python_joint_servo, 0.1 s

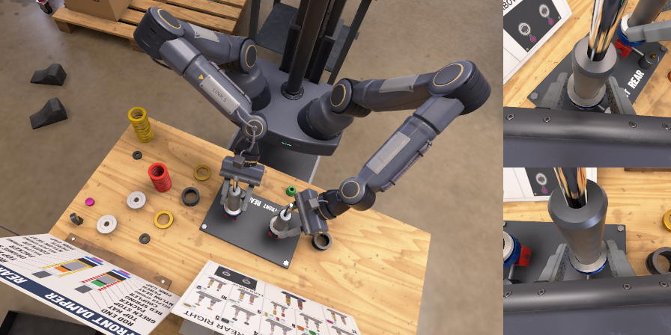R joints 5 45 51 115 -107 60 97, 510 -1 94, 71 10 -70, 14 -99 0, 51. L joints 28 25 28 109 21 27 -82, 513 139 95, 40 -60 -69, -83 -56 1, 51. Torso joints 374. Base. Camera 799 99 916, -45 -11 -89, -39 92 8
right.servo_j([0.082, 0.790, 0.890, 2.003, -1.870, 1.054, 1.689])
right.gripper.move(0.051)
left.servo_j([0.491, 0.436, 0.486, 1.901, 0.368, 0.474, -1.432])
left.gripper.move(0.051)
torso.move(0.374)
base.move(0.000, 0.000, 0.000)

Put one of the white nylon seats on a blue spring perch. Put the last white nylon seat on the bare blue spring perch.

right.servo_j([0.078, 0.800, 0.877, 2.008, -1.895, 1.057, 1.706])
right.gripper.move(0.072)
left.servo_j([0.492, 0.448, 0.486, 1.900, 0.367, 0.466, -1.437])
left.gripper.move(0.072)
